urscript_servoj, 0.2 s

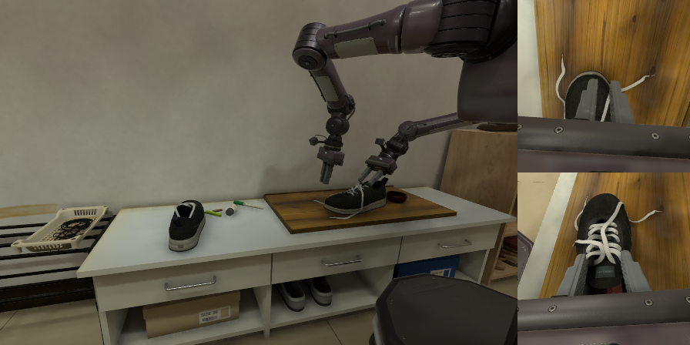R joints 58 26 -83 67 -50 23 -155, 493 33 532, -15 76 -63, 98 19 0, 41. L joints 92 36 -121 93 -65 -6 57, 486 226 547, 4 13 -99, 100 0 5, 14. Torso joints 469. Base. Camera -331 704 808, 94 -25 -25, -25 -97 2
servoj([1.0164, 0.4457, -1.4565, 1.1744, -0.8697, 0.4082, -2.6984]) # right
rq_move(161) # right
servoj([1.6092, 0.6344, -2.1045, 1.6255, -1.1425, -0.1092, 0.9944]) # left
rq_move(222) # left
set_torso([0.469])
set_base([0.000, 0.000, 0.0000])

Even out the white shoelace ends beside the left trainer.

servoj([1.0137, 0.4458, -1.4595, 1.1732, -0.8634, 0.3964, -2.7014]) # right
rq_move(162) # right
servoj([1.5793, 0.6471, -2.1061, 1.7280, -1.1607, -0.1566, 1.0416]) # left
set_base([0.000, 0.000, 0.0002])
